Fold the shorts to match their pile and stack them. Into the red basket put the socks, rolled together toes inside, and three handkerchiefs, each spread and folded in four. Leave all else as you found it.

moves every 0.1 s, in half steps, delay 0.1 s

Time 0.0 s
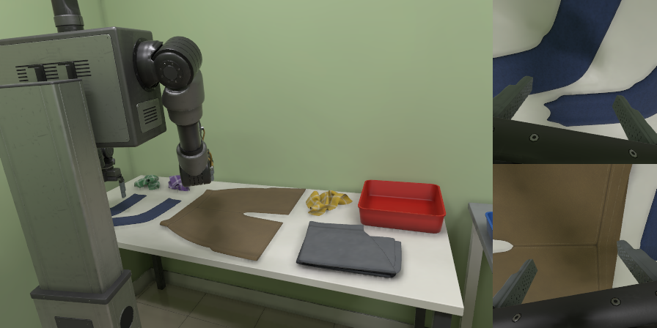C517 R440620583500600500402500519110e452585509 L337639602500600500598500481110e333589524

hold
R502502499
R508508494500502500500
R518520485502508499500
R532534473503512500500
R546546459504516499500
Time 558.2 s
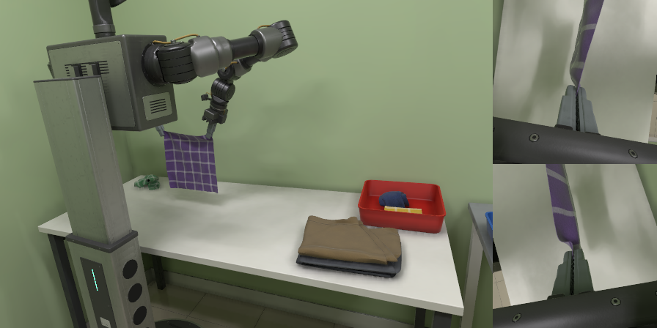C517 R454578598462590521548500588002e530489557 L399578627535592481453500412002e321489660

hold
hold
hold
hold
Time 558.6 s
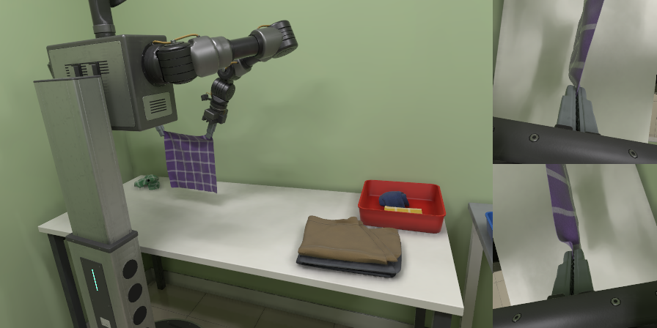C517 R454578598462590521548500588002e530489557 L399578628535592481453500412002e321489660

hold
hold
hold
hold
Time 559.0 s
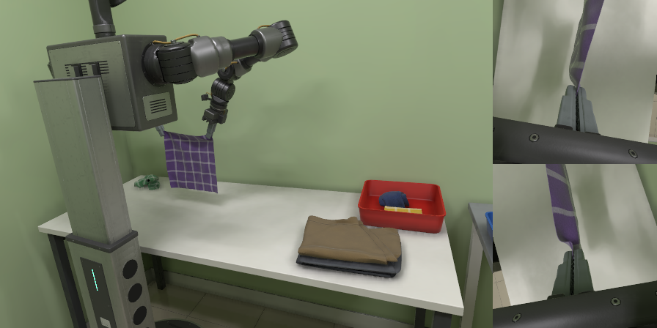C517 R454578598462590521548500588002e530489557 L399578628535592481453500412002e321489660

hold
hold
R493510485501498504500 L491508486499500498500
R486518470504498507500 L482518473
R482524460505500509500 L476524462499500496500
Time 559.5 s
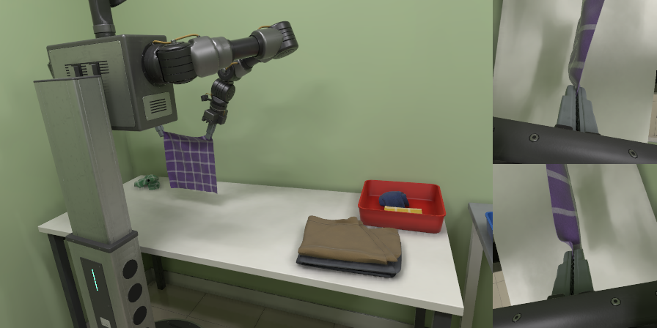C517 R453579596460589521547500588002e530489557 L398579626536591480453499412002e321490660

R484522459505500509500 L478520461499500496500
R482522460505500509500e516538476 L476522462497500497500
R482522460505500509500e516536476 L478522464497500497500
R481524461504500507500 L478524464
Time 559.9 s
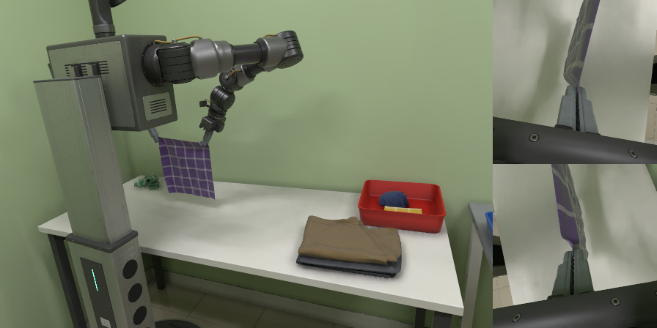C517 R449584588454585525547500588002e534499551 L393585618538590479453500412002e317497660

R481524461504500507500 L476524462
R482526460504500507500 L476526462499500498500e490530498
R483522462504500507500 L478524464497500497500e486528496
R489516475 L485514476
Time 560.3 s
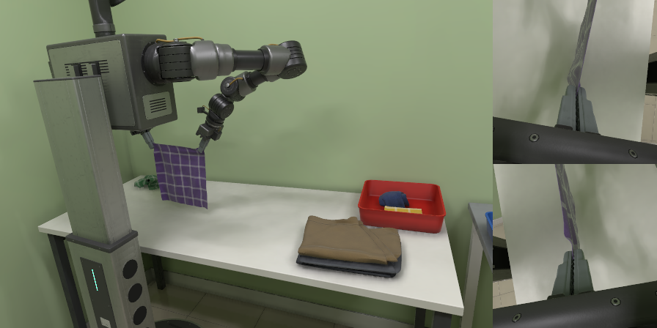C517 R446589581450583526547500588002e536506547 L389589611539589479453500412002e315501660

R495506488
hold
hold
R501500502
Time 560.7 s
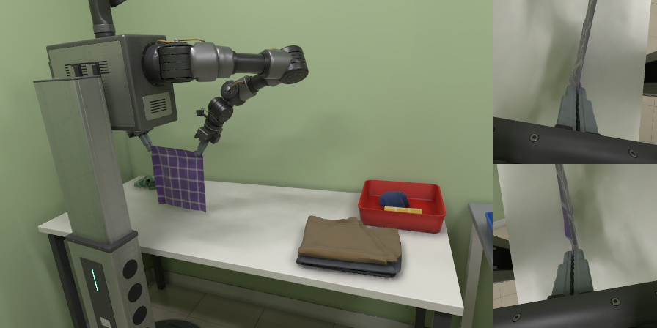C517 R444590579449582527547500588002e537510545 L388590609540589478453500412002e314504659

hold
hold
hold
L500500500
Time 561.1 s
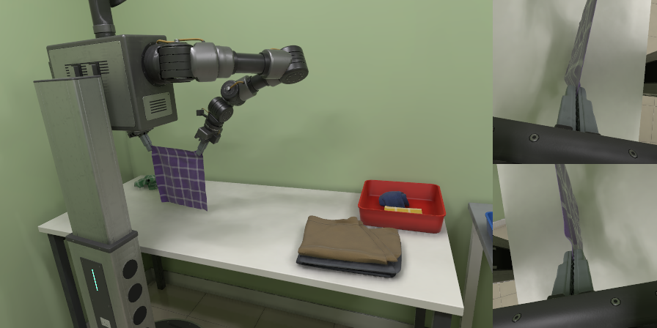C517 R444590579449582527547500588002e537510545 L388590609540589478453500412002e314504659

hold
hold
R509524511 L505524512503502503500
R516548526 L512548527504502507500
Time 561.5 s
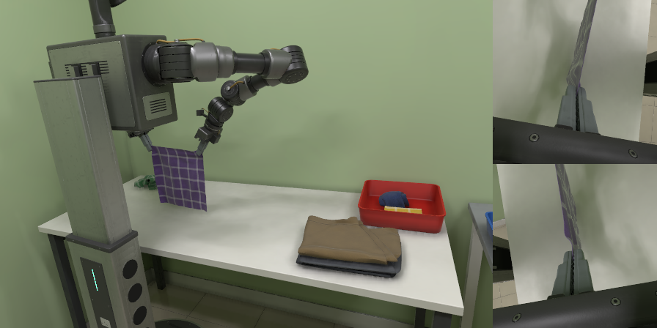C517 R445591579449582527547500588002e537511545 L388591610539589479453500412002e315504659

R525558542 L520558543506500510500
R530552551 L528552552509500514500
R533550555e492518509 L530548558509500516500
R532550554e489518515 L531546555509500516500
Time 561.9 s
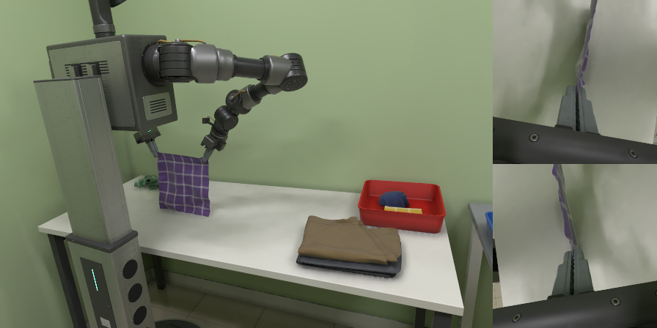C517 R449601587449582527547501588002e536516544 L392601618533593482452500412002e321508660

R531550552502500499500e489520515 L528548552509500514500
R527552548502500496500e486526517 L524552548509500511500
R527552548e484524521 L523554546509500508500
R526554546502500496500 L524554548508500506500
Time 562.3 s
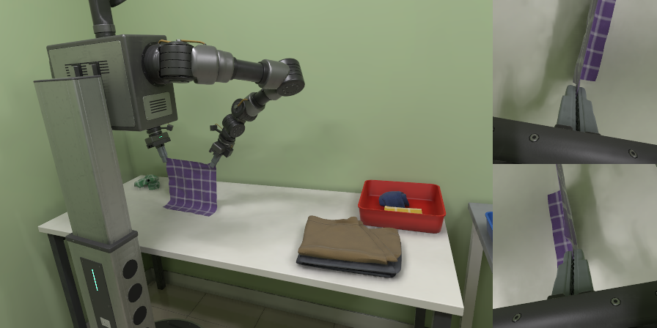C517 R455612598450582527547500588002e533521548 L398612629524596488452500412002e335512661

R527554548502500496500 L523552549508500506500
R526552546502500496500 L523552549508500506500
R527552548502502496500 L524552548509500508500e549522493
R526554546502502496500 L524554548508498509500e552526490
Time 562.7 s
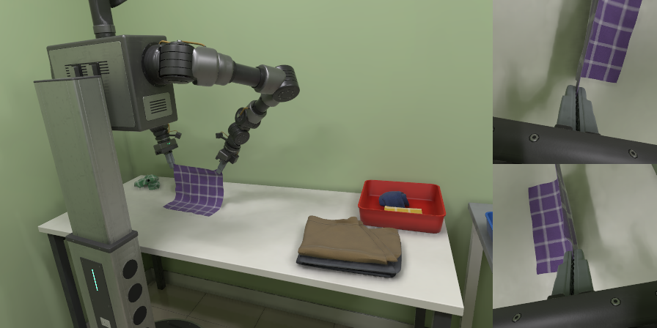C517 R460621607452583527547498588002e530525552 L402622638520598492452502412002e341516661

R528556549502500493500 L527554551508498506500e551528489
R530560551502500493500 L527560551508500504500e545540485
R531562552504500492500 L529560554510500502500e534552482
R531564552504502492500 L528562555508500504500e533558477
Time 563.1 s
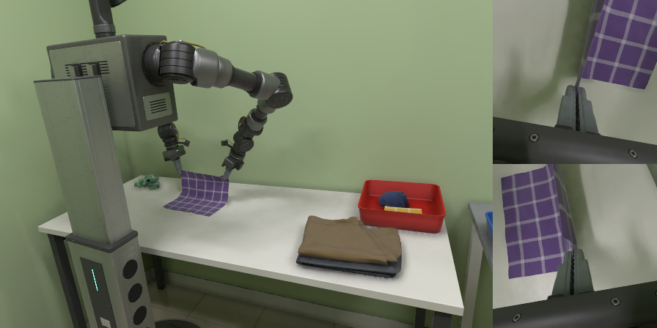C517 R466635618455585529547495588002e522533559 L409635649516599497452505412002e352524658

R529562554502502490500 L528562555508500504500e542552475
R529560554501500492500 L528562555510500502500
R531556552504500492500 L528556552510498502500
R531552552505502491500 L528550552511498501500
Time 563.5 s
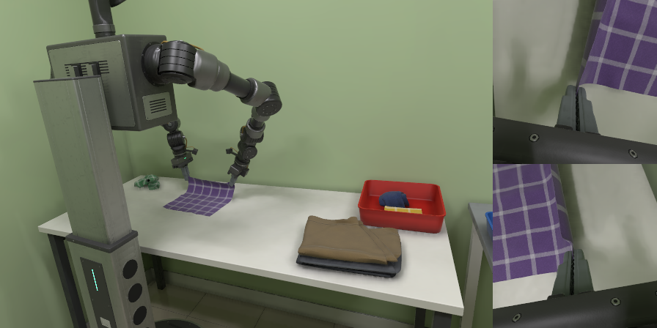C517 R471645627459586530547492588002e515539564 L413646658514599502452508412002e359532654

R528548549505502491500 L528546552511500501500
R527544548504502492500 L526544549511500501500e543550461
R519528531502500493500 L517528533
R509512514502500496500
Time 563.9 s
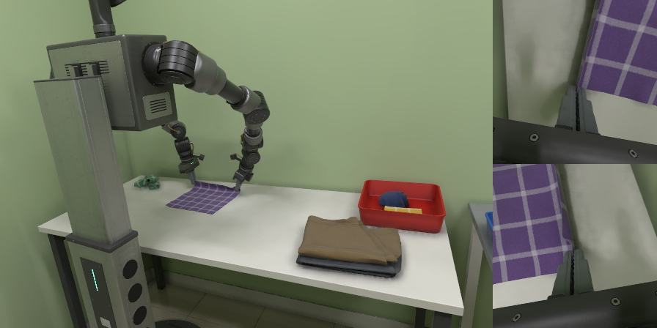C517 R477655638464587532547487587002e501548570 L419655668513599508453513413002e369543645

hold
hold
hold
hold
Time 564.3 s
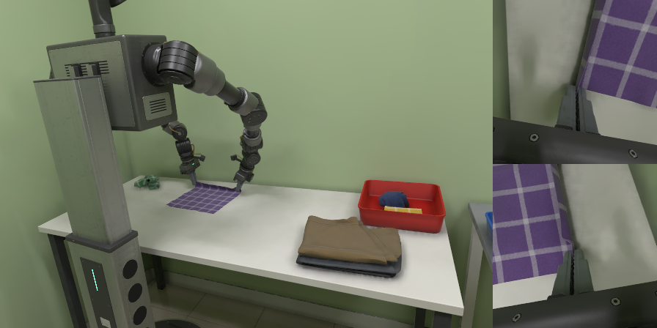C517 R477655638464587533547486587002e501548570 L419655669513599509453514413002e369543645

L500500503
hold
hold
hold
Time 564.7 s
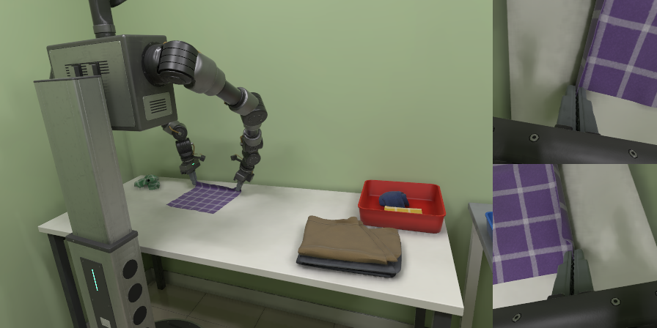C517 R477655638464587533547486587002e501548570 L419655669513599508453514413002e369543645

R497480490 L494482490
R489460481502500499500 L487462482503500500500
R487446475 L485446476
R484448472502500499500 L482448473502500499500
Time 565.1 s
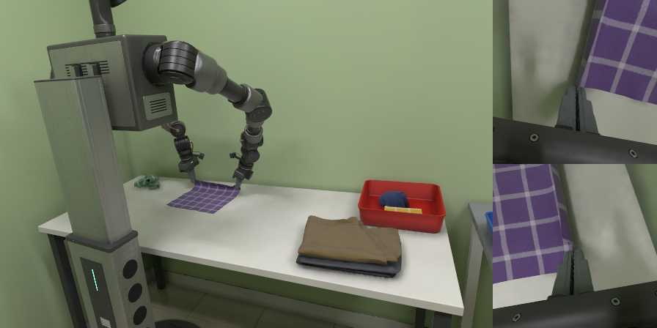C517 R475649635465587534547485587002e508543568 L418649666513599510453515413002e364538650

R482452466502500499500 L480452467502500499500
R478458458502500499500 L477458460
R476460452502500499500 L474462454503500500500
R474464451502500499500 L473464452e469474516
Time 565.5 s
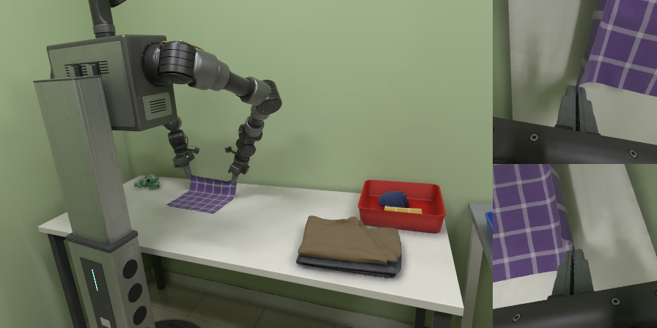C517 R471641628466587535547484587002e517536564 L414641659514598511453516413002e356532654

R472474448504500499500 L470474449504500499500e473482512
R471486446504500499500 L468486446504500499500
R470494442503500497500 L468494443503500497500
R471498444503500497500 L471498446503500497500
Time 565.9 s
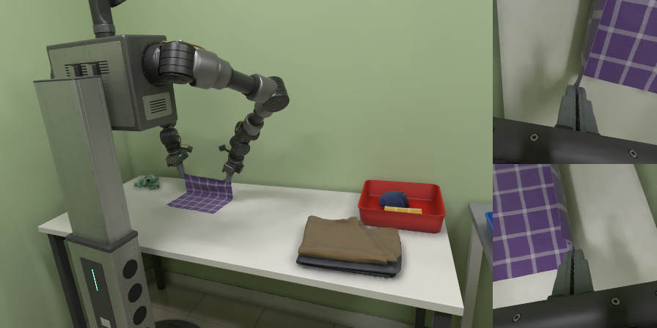C517 R466637617467587537547481586002e522535558 L408637648515598514453519414002e351531656

R471508446505500496500 L470510449504500499500
R472520448506500498500 L470522449504500499500
R473526449 L472526448506500498500e489528491
R476528450503500497500 L473528449e491530489
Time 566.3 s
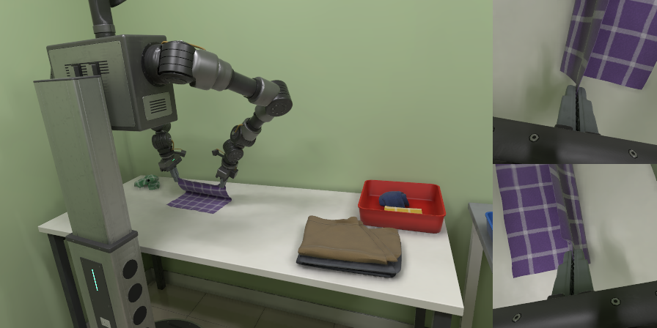C517 R460640607468586540546478586002e524539553 L402640638517597516454523414002e347535655

R477532454503500497500 L476530455504500499500e493532488
R478536458503500497500 L477534460e491534486
R480534464503500497500 L478534464503500497500e493532485
R482532466 L480534467
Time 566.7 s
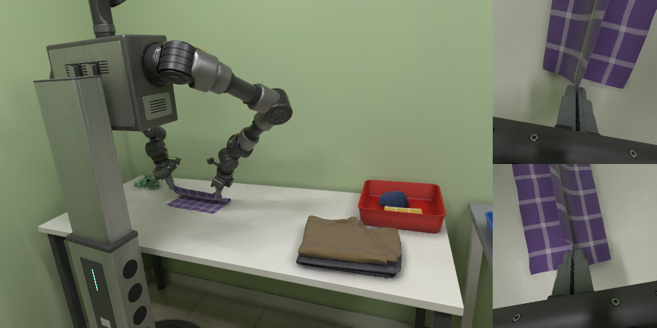C517 R456645599469586541546476585002e523544550 L398645630518597518454524415002e346540653

R488522476502500499500 L488522476
R497510490
hold
hold
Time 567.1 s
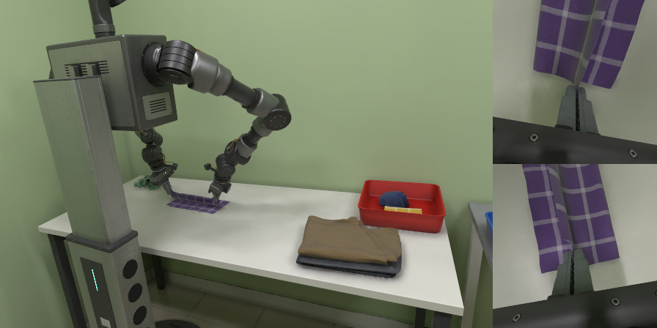C517 R454649595469585542546474585002e521549547 L396649626519596519454525415002e345544651

hold
R495514488 L494514490
R488528476e489520493 L486528478e486534483
R486536470e486526493 L484536472e475546477
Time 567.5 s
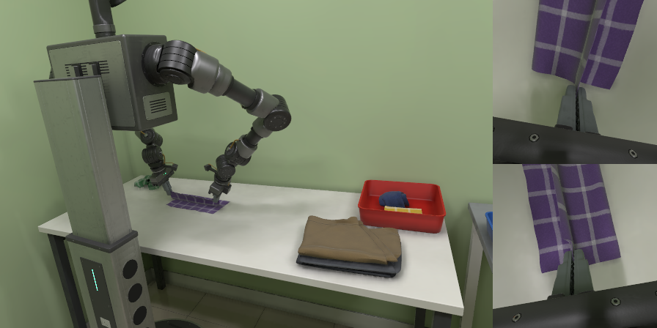C517 R454651594469585542546475585002e521549547 L396651625518597519454525415002e345545651

R489530478 L488530479e478538480
R495518488 L492518491
L496508498
hold
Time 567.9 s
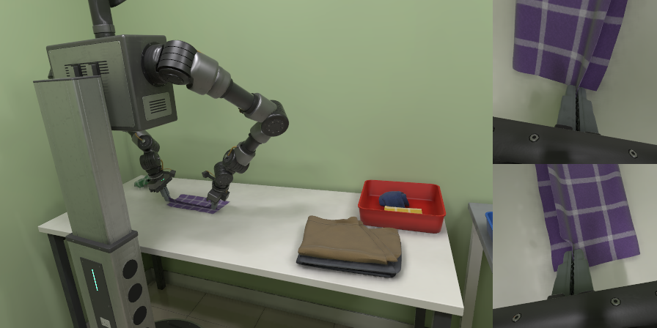C517 R452656591469585542546474585002e519554545 L394656622519596519454526415002e342552647

R500500500
hold
R500500500500500500522 L500500500501500502522
hold
hold
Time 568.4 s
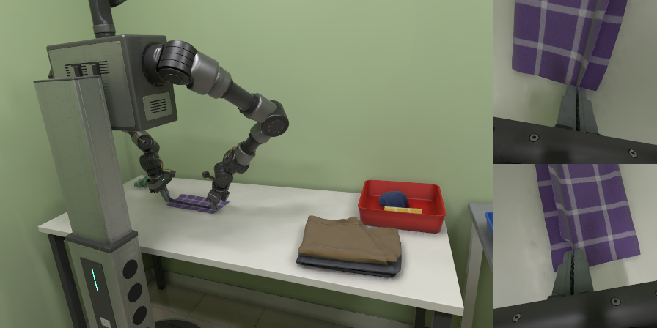C517 R451656591469585542546475585002e519554545 L394656622518596519454525415002e342552647

hold
hold
hold
R496498493 L495498494
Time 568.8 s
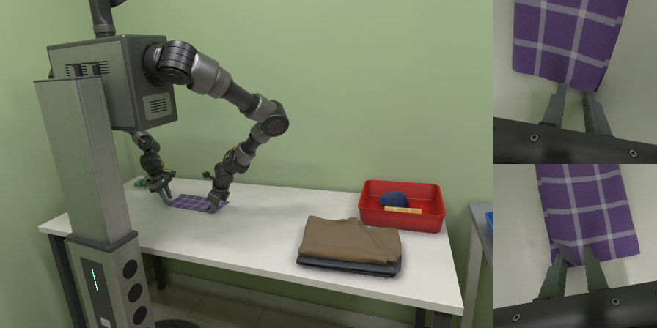C517 R452656591469585542546475585024e519554545 L394656622518596519454526415024e342552647

R490496479500500497500 L486496480
R486494465499502496500 L479496468
R482494460498502494500 L478494464
R483484467492502496500 L483484470
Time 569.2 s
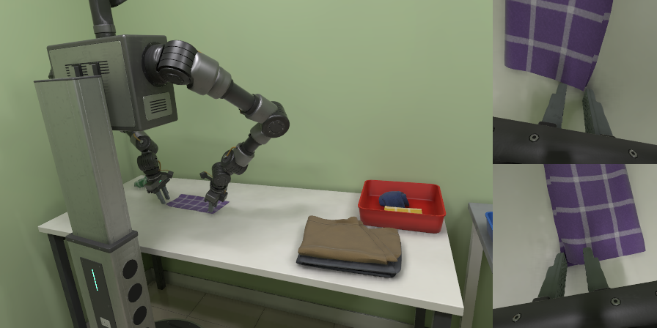C517 R450655586471586542546474585024e519554544 L391655618518596519454525415024e340553646

R486466483486502496500e506486508 L492464481496500501500e502486509
R490448498481502495500e506472523 L502450490494500502500
R491442502478502495500e502462543 L506442495493500504500
R495452504481502495500e496464548 L506454495
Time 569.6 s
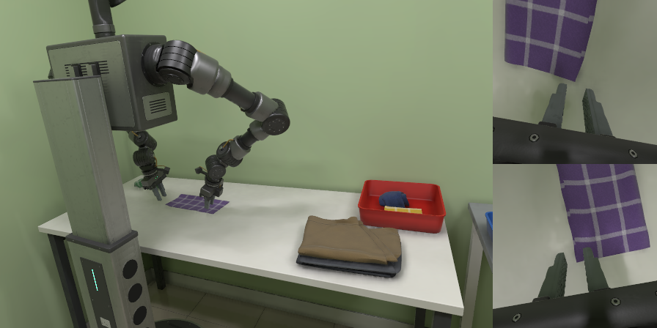C517 R447646583475591532546482587024e520550547 L390647614517597516454522414024e341549648

Re494480531 L503474497497500503500
hold
R499500498 L500500500
hold
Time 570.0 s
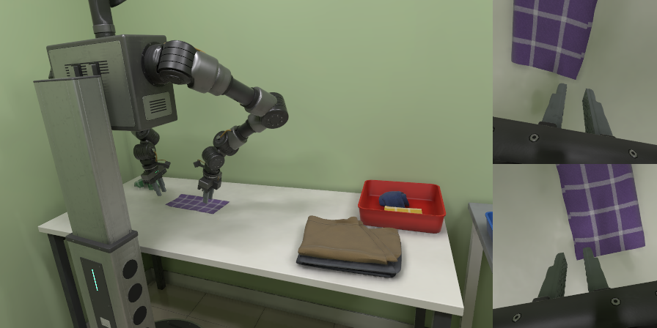C517 R447643583476593528547486587024e520548551 L390643613516598515453521414024e343548649

hold
hold
hold
R505496509494514500537 L504496499496486498537
R507494518487528497500 L509494498492474499500
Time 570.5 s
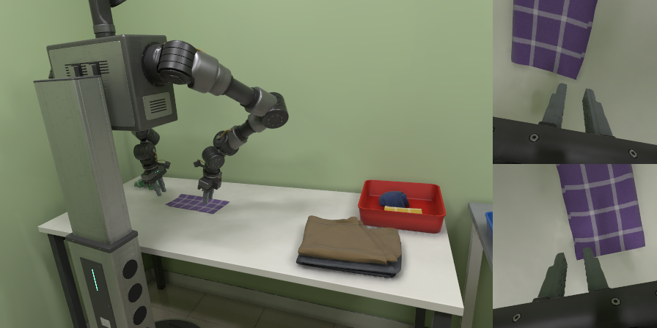C517 R447643583476593528547486587024e519547551 L390643614516598515454521414024e342548649

R509494526485536497500 L510494499489466499500
R509494526486536496500 L510496499489466499500
R511494525486536496500 L510494499490466498500
R508492522486536496500 L510492497490468498500
